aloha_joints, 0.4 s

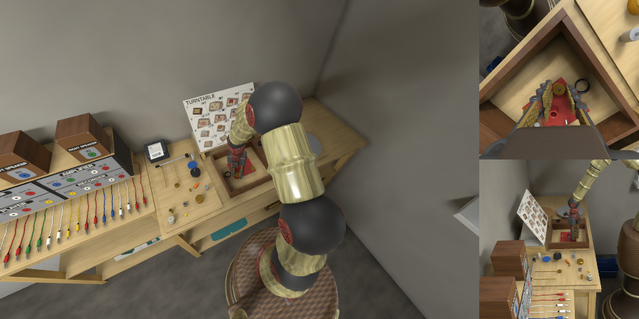R joints 5 12 38 99 0 31 -149, 526 -41 65, 0 0 -100, 57 82 0, 31. Torso joints 277. Base. Camera 45 161 899, 54 -24 -80, -41 -91 0
[0.082, 0.214, 0.659, 1.731, -0.007, 0.535, -2.608, 0.24, 0.277, 0.000, 0.000, 0.000]

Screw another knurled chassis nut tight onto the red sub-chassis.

[0.082, 0.214, 0.659, 1.731, -0.007, 0.535, -2.607, 0.16, 0.277, 0.000, 0.000, 0.000]
